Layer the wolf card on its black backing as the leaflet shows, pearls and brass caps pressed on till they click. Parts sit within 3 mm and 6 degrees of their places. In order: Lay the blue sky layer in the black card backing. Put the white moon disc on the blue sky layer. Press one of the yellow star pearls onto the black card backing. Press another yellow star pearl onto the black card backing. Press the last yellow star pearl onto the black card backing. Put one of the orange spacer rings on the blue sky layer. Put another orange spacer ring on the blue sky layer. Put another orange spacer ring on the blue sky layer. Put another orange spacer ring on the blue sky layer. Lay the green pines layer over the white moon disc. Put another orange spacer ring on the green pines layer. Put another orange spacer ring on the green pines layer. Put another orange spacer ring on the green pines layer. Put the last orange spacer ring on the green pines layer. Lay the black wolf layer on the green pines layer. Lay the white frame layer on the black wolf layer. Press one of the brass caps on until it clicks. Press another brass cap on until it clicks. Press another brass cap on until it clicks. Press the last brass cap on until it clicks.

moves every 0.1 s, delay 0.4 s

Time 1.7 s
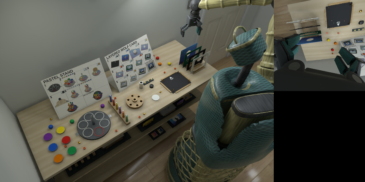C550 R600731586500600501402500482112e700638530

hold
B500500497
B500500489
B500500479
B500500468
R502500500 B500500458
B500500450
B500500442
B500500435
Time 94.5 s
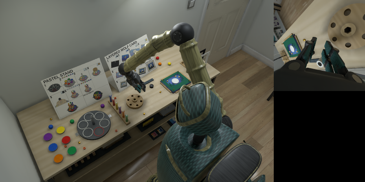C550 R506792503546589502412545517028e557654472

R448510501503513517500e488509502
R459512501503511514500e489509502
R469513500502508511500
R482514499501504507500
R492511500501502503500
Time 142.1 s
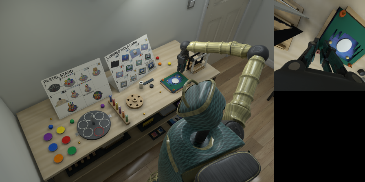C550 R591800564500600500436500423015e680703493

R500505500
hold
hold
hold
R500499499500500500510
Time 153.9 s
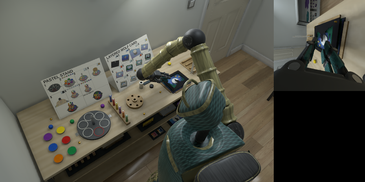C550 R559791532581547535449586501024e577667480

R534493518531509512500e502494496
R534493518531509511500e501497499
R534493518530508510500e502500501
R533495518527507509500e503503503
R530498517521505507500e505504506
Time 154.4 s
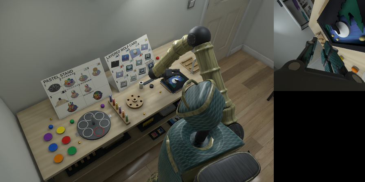C550 R578787543578540549437555555024e580661475

R526501515514504505500e507505508
R519502512507502502500e507505507
R512503508
R505502503
R501500500500500500500
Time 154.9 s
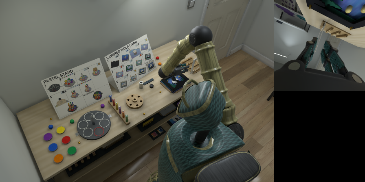C550 R597784553579528555441508581024e583661477

hold
R500499500
hold
hold
R504501504
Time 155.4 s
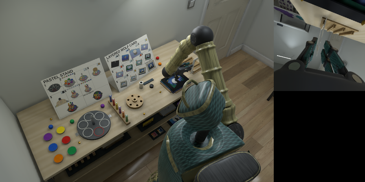C550 R603785557579526555443501582024e585663479

R510503508
R515506512499500500500
R516506513
R513504510e508505508
R507502505e506503505
R504501502e503502503
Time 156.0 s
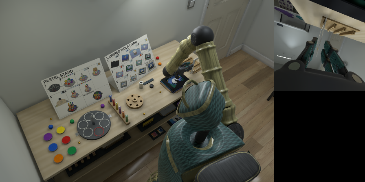C550 R605786559579526555443501582024e586664480

R503501501e501502501
R501500501e501501501
hold
R500499500
R500500499500500500476
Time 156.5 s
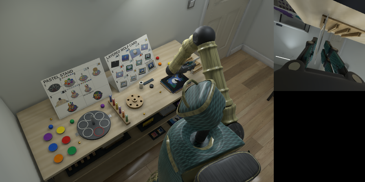C550 R610788563579527555443502582024e589666483

hold
hold
R500499500
hold
hold
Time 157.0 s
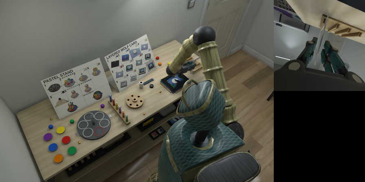C550 R611788564579527555443502582022e589666483

R499491501
R498483500500500499500
R492478496496500497500
R484478492490499494500e497487486
R473487485482498490500e490492488
R465496479475497486500e480499492
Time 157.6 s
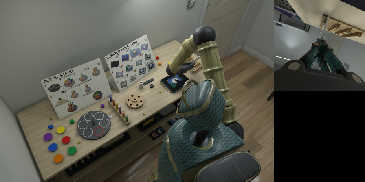C550 R611787564579527555443503582001e590665482

R459501476471496483500e475504495
R457504475470497483500e474508497
R457505475469497483500e474511499
R457505475469496483500e474512499
R456506474469496483500e474515501
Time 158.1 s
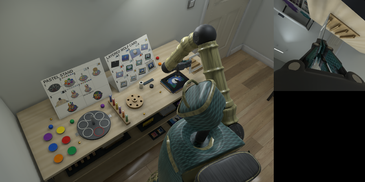C550 R600779557582529550442532575001e585659476

R457506474469497482500e474517502
R459506477471497483500e475518502
R463507479474497485500e477518502
R471509482479498488500e480518503
R478511486484498491500e483517503
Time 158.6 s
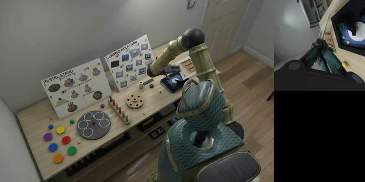C550 R579781545587528541455579542001e571664474

R487513492490499495500e488514504
R494511497496500498500e493511504
R499507499e497506503
Re499502501
hold
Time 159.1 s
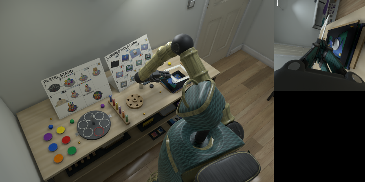C550 R558785532592520534481598493001e560674475

hold
R500506500
R501514500
R500516500500499499500e496512506
R500514500
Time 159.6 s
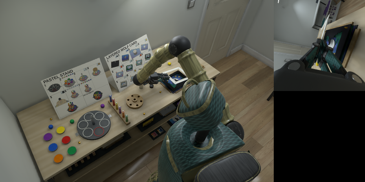C550 R557789532592520533482598490001e558677477

R501511500
R500508500
hold
hold
hold
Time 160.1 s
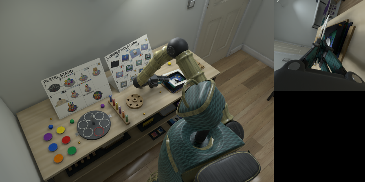C550 R557796532592519534483598490001e556681479

R499501499498500504510
R498502499495500508508
R496503498493499511500e525488507
R495505496492499513500
R495507496491500513500
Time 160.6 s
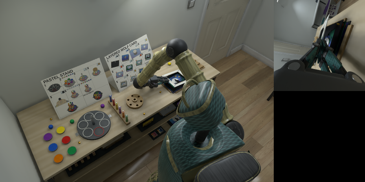C550 R557797532592520534483598489001e555683479

R495507496492500511500
R493502495495500507500
R492496494
R491493494e500496498
R492492494
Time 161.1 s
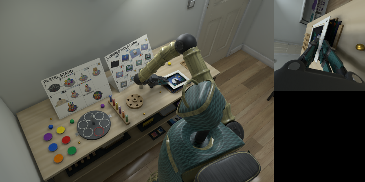C550 R554800530585544530463589476014e567678483

R496495497
R498498499
hold
hold
hold
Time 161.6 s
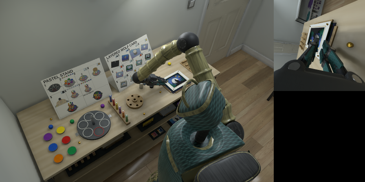C550 R550798527583548529459587473014e570675483

hold
R500493499500500501500
R500488498499499503514
R499488494495498511500e532482501
R497492491491498520500e554480506
R498499489489497526500e568483510
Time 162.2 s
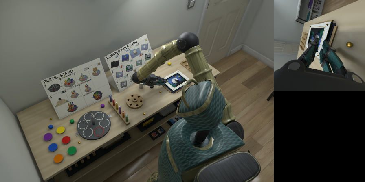C550 R550798527583548529459587473014e569675482

R496504486488496529500e576490513
R495506485487496530500e581499514
R495506486487496530500e583508515
R496507486487496530500e584517515
R496507487487497528500e580524513
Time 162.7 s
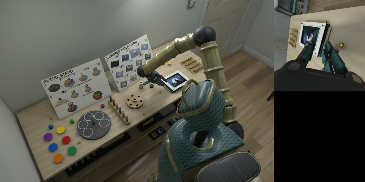C550 R549794523562575524436566460028e590666484

R497510489489497523500e565528511
R498513491492498518500e548527510
R498513494495499511500
R499511498498499505500
R499507499
